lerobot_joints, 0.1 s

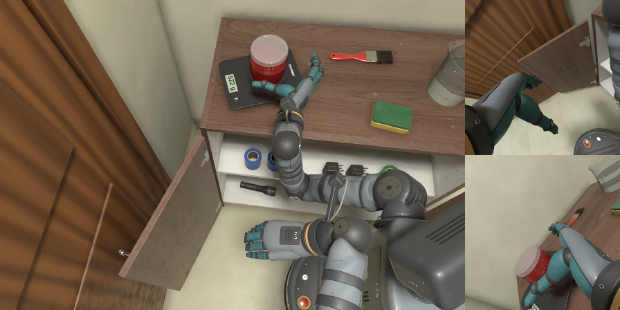R joints 44 11 7 126 -79 -98 94, 348 -459 476, 56 -81 -17, -82 -57 1, 96, tips 15 -35 108, 21 129 107, 4 129 109, -12 129 106, -30 124 85. L joints 135 10 -85 112 99 -93 102, 319 -55 409, 0 0 -100, -100 0 0, 96, tips 15 12 123, 21 -106 124, 4 -106 125, -13 -107 122, -28 -104 102. Torso joints 430. Camera 369 88 1168, 9 -40 -91, -99 -14 -4
{"right_j1.pos": 44.1, "right_j2.pos": 10.8, "right_j3.pos": 6.8, "right_j4.pos": 125.6, "right_j5.pos": -79.1, "right_j6.pos": -98.2, "right_j7.pos": 93.5, "right_grip.pos": 100, "right_thumb_x.pos": 15.2, "right_thumb_y.pos": -35.3, "right_thumb_z.pos": 107.7, "right_index_x.pos": 21.3, "right_index_y.pos": 129.2, "right_index_z.pos": 107.2, "right_middle_x.pos": 4.1, "right_middle_y.pos": 129.0, "right_middle_z.pos": 109.3, "right_ring_x.pos": -12.4, "right_ring_y.pos": 129.5, "right_ring_z.pos": 105.6, "right_little_x.pos": -30.2, "right_little_y.pos": 123.7, "right_little_z.pos": 85.0, "left_j1.pos": 134.7, "left_j2.pos": 10.4, "left_j3.pos": -84.9, "left_j4.pos": 112.1, "left_j5.pos": 99.4, "left_j6.pos": -93.2, "left_j7.pos": 102.3, "left_grip.pos": 100, "left_thumb_x.pos": 15.0, "left_thumb_y.pos": 12.0, "left_thumb_z.pos": 123.1, "left_index_x.pos": 21.1, "left_index_y.pos": -105.6, "left_index_z.pos": 124.2, "left_middle_x.pos": 4.0, "left_middle_y.pos": -106.2, "left_middle_z.pos": 125.3, "left_ring_x.pos": -12.6, "left_ring_y.pos": -106.9, "left_ring_z.pos": 121.5, "left_little_x.pos": -28.2, "left_little_y.pos": -104.3, "left_little_z.pos": 102.2, "t1.pos": 430.1}

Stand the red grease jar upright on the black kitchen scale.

{"right_j1.pos": 46.6, "right_j2.pos": 9.2, "right_j3.pos": 2.8, "right_j4.pos": 128.1, "right_j5.pos": -84.3, "right_j6.pos": -100.4, "right_j7.pos": 89.0, "right_grip.pos": 100, "right_thumb_x.pos": 15.1, "right_thumb_y.pos": -36.0, "right_thumb_z.pos": 106.2, "right_index_x.pos": 21.3, "right_index_y.pos": 129.8, "right_index_z.pos": 106.6, "right_middle_x.pos": 4.1, "right_middle_y.pos": 130.7, "right_middle_z.pos": 108.2, "right_ring_x.pos": -12.3, "right_ring_y.pos": 131.0, "right_ring_z.pos": 104.2, "right_little_x.pos": -30.5, "right_little_y.pos": 125.0, "right_little_z.pos": 83.2, "left_j1.pos": 134.7, "left_j2.pos": 10.3, "left_j3.pos": -84.9, "left_j4.pos": 112.0, "left_j5.pos": 99.4, "left_j6.pos": -93.2, "left_j7.pos": 102.3, "left_grip.pos": 100, "left_thumb_x.pos": 15.0, "left_thumb_y.pos": 12.0, "left_thumb_z.pos": 123.1, "left_index_x.pos": 21.1, "left_index_y.pos": -105.6, "left_index_z.pos": 124.2, "left_middle_x.pos": 4.0, "left_middle_y.pos": -106.2, "left_middle_z.pos": 125.3, "left_ring_x.pos": -12.6, "left_ring_y.pos": -106.9, "left_ring_z.pos": 121.5, "left_little_x.pos": -28.2, "left_little_y.pos": -104.3, "left_little_z.pos": 102.2, "t1.pos": 430.1}
